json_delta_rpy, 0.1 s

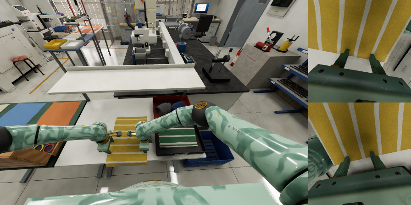R 350 39 14, 0 1 -100, 100 -2 0, 61. L 354 260 14, -1 1 -100, -100 1 1, 61. Base. Head -3 48. Camera 112 -4 687, 67 -3 -74, -5 -100 0

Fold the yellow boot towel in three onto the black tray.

{"right": {"grip": 0.52}, "left": {"grip": 0.53}}
